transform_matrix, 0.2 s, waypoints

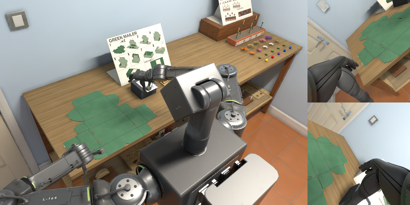R 637 -223 971, 30 -7 -95, 90 35 26, 81, tips 13 -10 103, 18 89 104, 3 90 105, -11 90 102, -24 88 86. L 424 218 897, 0 0 -100, -100 0 0, 81, tips 13 10 103, 18 -89 104, 3 -90 105, -11 -90 102, -24 -88 86. Base. Camera -186 364 1770, 56 -48 -67, -62 -79 5
right matrix: -0.317 0.901 0.298 0.637 0.933 0.352 -0.071 -0.223 -0.168 0.255 -0.952 0.971; gripper: 0.081; thumb: 0.013 -0.010 0.103; index: 0.018 0.089 0.104; middle: 0.003 0.090 0.105; ring: -0.011 0.090 0.102; little: -0.024 0.088 0.086
left matrix: 0.000 -1.000 -0.002 0.424 -1.000 0.000 0.000 0.218 0.000 0.002 -1.000 0.897; gripper: 0.081; thumb: 0.013 0.010 0.103; index: 0.018 -0.089 0.104; middle: 0.003 -0.090 0.105; ring: -0.011 -0.090 0.102; little: -0.024 -0.088 0.086
base: 0.000 0.000 0.000

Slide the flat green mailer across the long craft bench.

right matrix: -0.179 0.973 0.143 0.620 0.984 0.179 0.015 -0.230 -0.011 0.144 -0.990 0.954
left matrix: 0.000 -1.000 -0.004 0.424 -1.000 0.000 -0.001 0.218 0.001 0.004 -1.000 0.897
